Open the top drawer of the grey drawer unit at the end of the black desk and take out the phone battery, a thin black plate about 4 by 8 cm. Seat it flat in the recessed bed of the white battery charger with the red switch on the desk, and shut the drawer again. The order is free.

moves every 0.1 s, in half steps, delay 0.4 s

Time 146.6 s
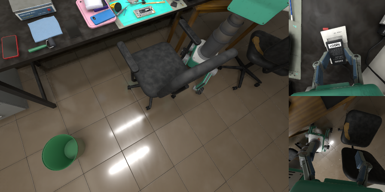C571 R793589505500600500589500455101e831532428 L484648573500600500413500550042e557555551

L502512498
hold
hold
L500500498
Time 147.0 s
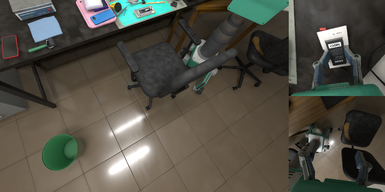C571 R793589505500600500589500455101e831532428 L485653573500600500413500550042e556558551

hold
hold
L500496498
L500494498500500500510
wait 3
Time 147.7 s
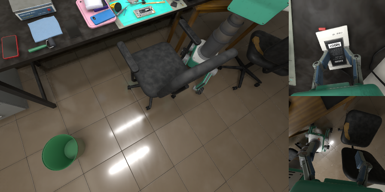C571 R793589505500600500589500455101e831532428 L485653573500600500413500550042e556559551

hold
hold
L502492496
L502476496
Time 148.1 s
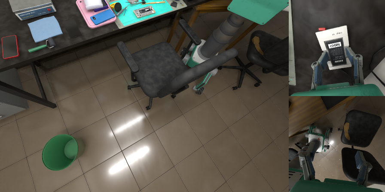C571 R793589505500600500589500455101e831532428 L484653573500600500413500550052e556559551

L502458498
L504438498
L508426492500498500506
L517418489
L527420483500500500515
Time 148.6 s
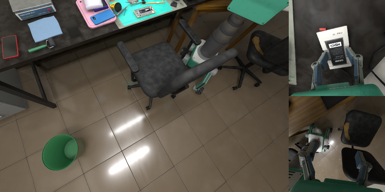C571 R793589505500600500589500455101e831532428 L484651573500600500413500550052e557556551

L535424480
L537434478500500498518
L531450482
L521466485
